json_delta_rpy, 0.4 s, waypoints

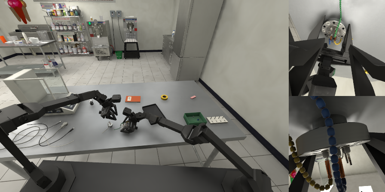R 397 179 23, 0 81 -59, -100 1 1, 66. L 399 210 121, 4 -45 -89, 100 8 1, 40. Camera -119 4 663, 81 3 -58, 4 -100 0

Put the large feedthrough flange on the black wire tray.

{"right": {"position": {"x": -0.2, "y": -1.8, "z": 0.0}, "rotation": {"roll": -0.1, "pitch": 0.1, "yaw": -0.1}}, "left": {"position": {"x": -0.2, "y": 0.1, "z": -0.2}}}
